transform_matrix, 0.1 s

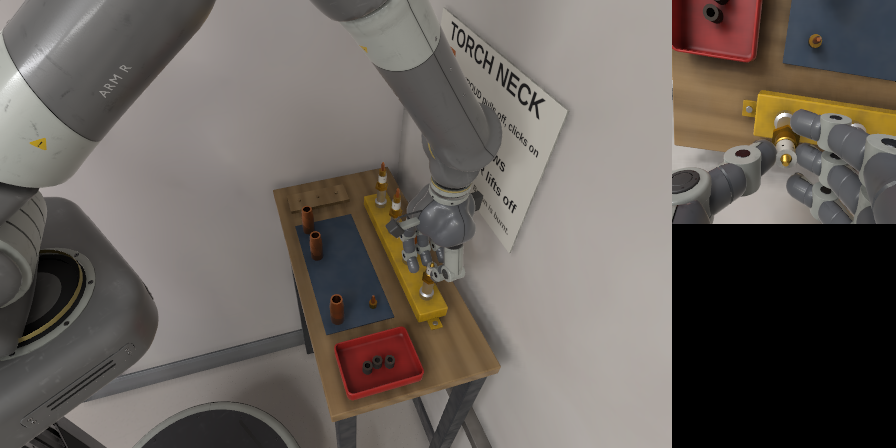R 575 -211 989, -1 0 -100, 40 92 -1, 14, tips 0 -18 176, 30 14 177, 0 19 179, -30 14 177. Base. Camera 126 -442 1611, 47 50 -73, 71 -71 -3
matrix: -0.916 0.402 -0.008 0.575 0.402 0.916 -0.002 -0.211 0.007 -0.005 -1.000 0.989; gripper: 0.014; thumb: 0.000 -0.018 0.176; index: 0.030 0.014 0.177; middle: 0.000 0.019 0.179; ring: -0.030 0.014 0.177
base: 0.000 0.000 0.000

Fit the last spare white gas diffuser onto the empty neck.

matrix: -0.911 0.412 -0.008 0.575 0.412 0.911 -0.002 -0.211 0.007 -0.005 -1.000 0.993; gripper: 0.018; thumb: 0.000 -0.021 0.176; index: 0.030 0.017 0.177; middle: 0.000 0.022 0.179; ring: -0.030 0.017 0.177
